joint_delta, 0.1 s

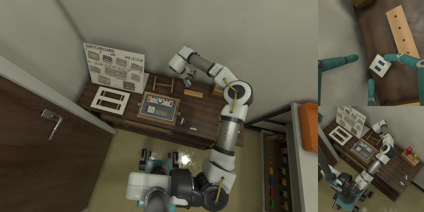R joints 120 17 -127 69 -88 78 108, 731 -172 76, 25 -41 -88, -45 75 -48, 63, tips 0 -38 200, 33 19 199, -33 19 199. Torso joints 234. Base. Camera 167 0 950, 36 4 -93, 9 -100 0

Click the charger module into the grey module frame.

R493500498498497494501501t500500500i500500500m500501501
